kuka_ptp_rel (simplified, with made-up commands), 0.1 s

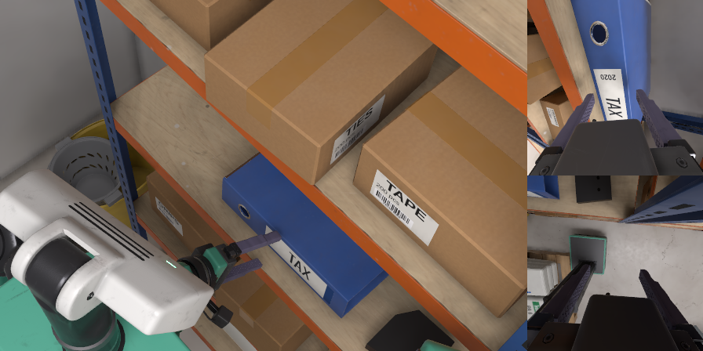R joints 43 100 -29 123 -75 98 -152, 301 -290 1210, 0 0 -100, 0 -100 0, 80. L joints -41 3 -30 122 -53 -29 132, 397 76 1019, 88 -12 -47, 46 -6 88, 68. Torso joints 929. Camera -20 -316 2280, 36 35 -87, 74 -68 3

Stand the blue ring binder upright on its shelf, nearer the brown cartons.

R: PTP_REL {A1 0.02, A2 0.09, A3 -0.08, A4 -0.04, A5 0.03, A6 -0.08, A7 -0.11}
L: PTP_REL {A1 1.56, A2 3.84, A3 -0.03, A4 0.67, A5 4.74, A6 -0.14, A7 -1.58}
